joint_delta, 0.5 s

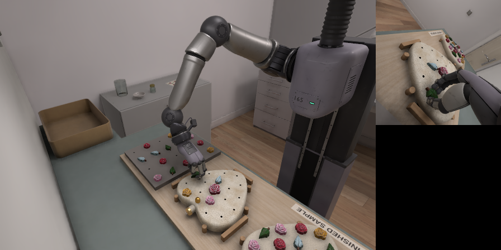R joints 123 15 3 90 36 -46 -131, 483 -127 65, 0 0 -100, -2 100 0, 16, tips 13 25 104, 20 55 105, 5 53 105, -8 37 47. Torso joints 836. Base. Camera 808 309 569, -49 -71 -51, -81 59 -5

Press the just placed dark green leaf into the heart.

R514512505501500476505514t500491500i500507500m500508500r500499504 B500500500
